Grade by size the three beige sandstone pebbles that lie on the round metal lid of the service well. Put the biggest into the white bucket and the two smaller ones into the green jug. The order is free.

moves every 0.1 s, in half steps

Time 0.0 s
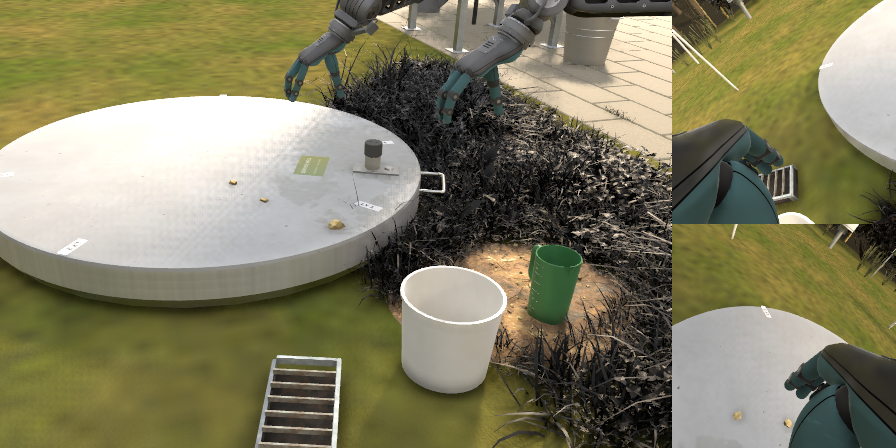C528 R490611621500600500405500469096t515488623i521606624m504606625r487607622e565550703 L560591536500600500595500532096t515512623i521394624m504394625r487393622e674530536

hold
R500506500 L500506500
R500520500e500518500 L500520500e500518500
R500536500e500536500 L500536500e500536500
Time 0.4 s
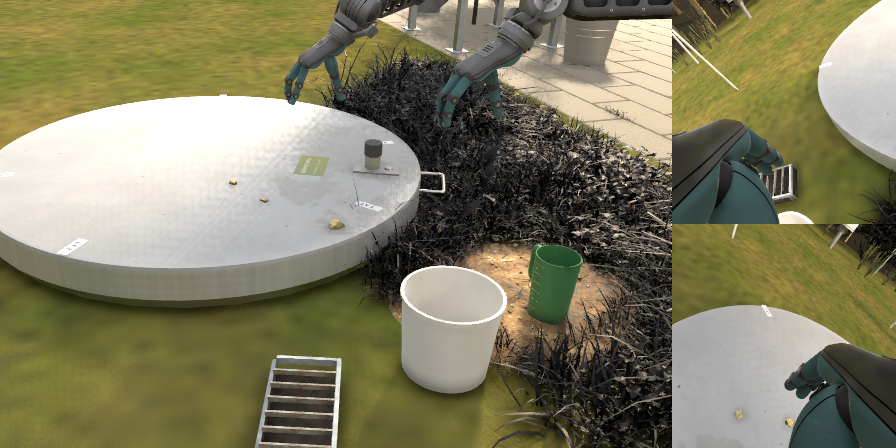C528 R490614621500600500405500469096t515488623i521606624m504606625r487607622e565550703 L560594536500600500595500532096t515512623i521394624m504394625r487393622e674531536

R500542500e500548500 L500544500e500546500
R500536500e499542503 L500536500e502540499
R500522500e499526503 L500522500e500526500
hold
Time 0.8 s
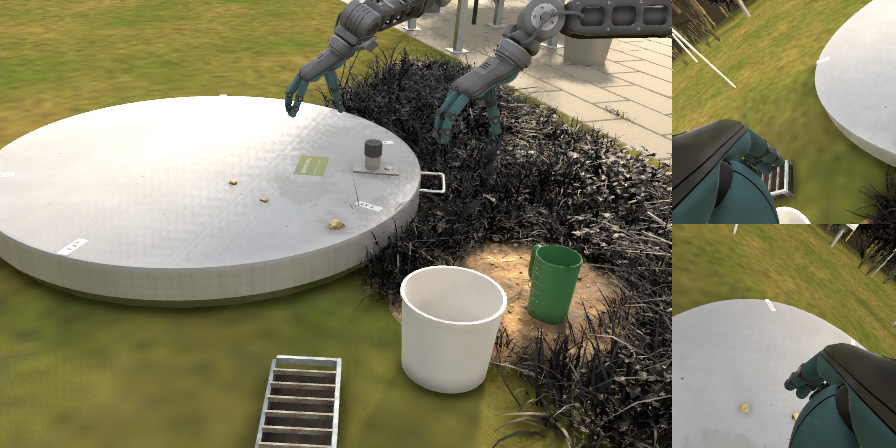C528 R490620621500600500405500469096t515488623i521606624m504606625r487607622e565559703 L561600536500600500595500532096t515512623i521394624m504394625r487393622e674539536

hold
hold
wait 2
Lm500502500
Li498500500m500519499r500511501
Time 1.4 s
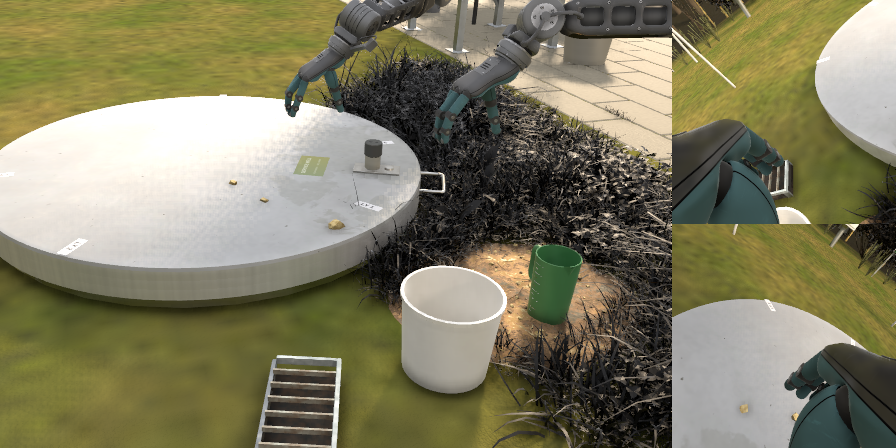C528 R490620622500600500405500469096t515488623i521606624m504606625r487607622e565558703 L561600536500600500595500532096t515512623i521394624m504395625r487393622e674539536

Li496500500m500544485r500542494
Li495500500m502555462r502563467
Lm502541456r503551448
Li498500500m502518469r503523456
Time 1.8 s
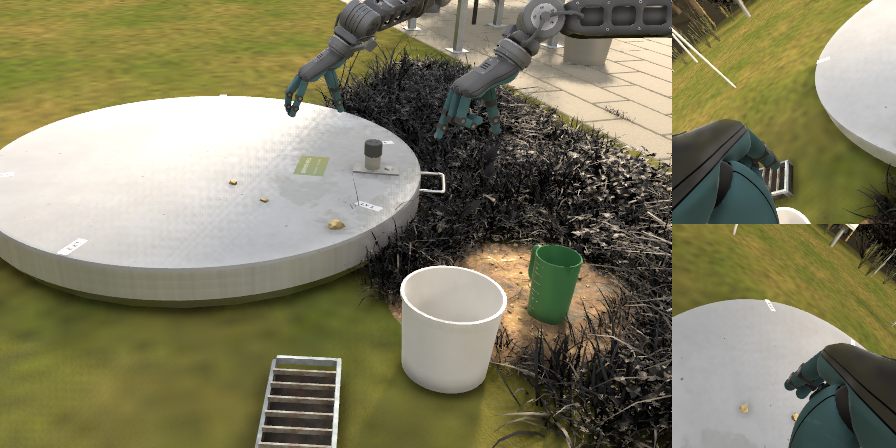C528 R490620621500600500405500469096t515488623i521606624m504606625r487607622e565558703 L560600536500600500595500532073t515512623i516395624m505452591r489457591e674539536

hold
Lm500501494r500500492
Lm500500495r500500496
B505500495
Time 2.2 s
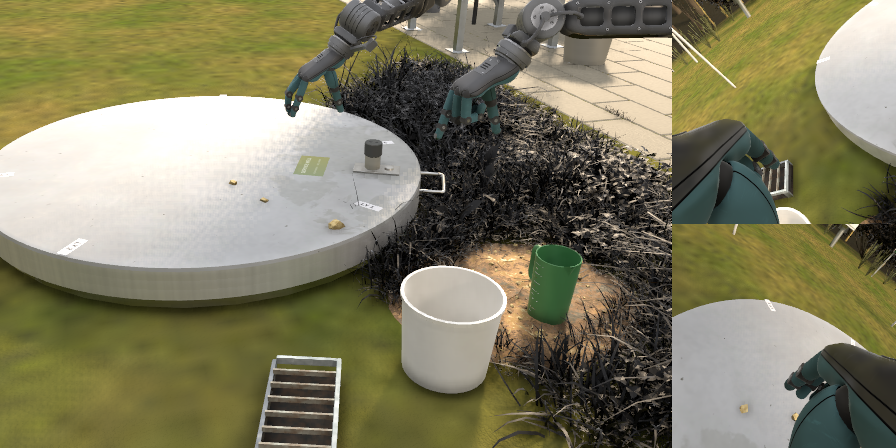C528 R490620622500600500405500469096t515488623i521606624m504606625r487607622e565558703 L560600536500600500595500532072t515512623i515395624m506457575r490460567e674539536

B516500482
B532500463
B547501447
B557503437
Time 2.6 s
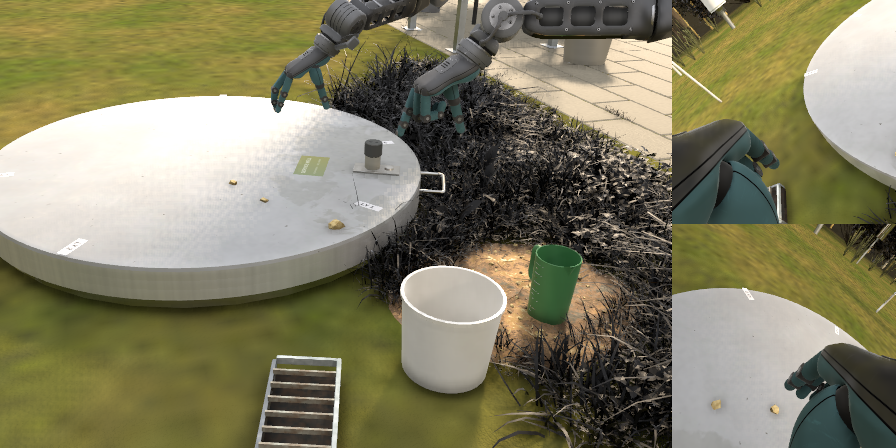C528 R478621632501600500402500480096t515488623i521606624m504606625r487607622e561558704 L538601539500600500598500521072t515512623i515395624m506457574r490460567e655539528

B560505434
B556507437
B546509447
B532508462
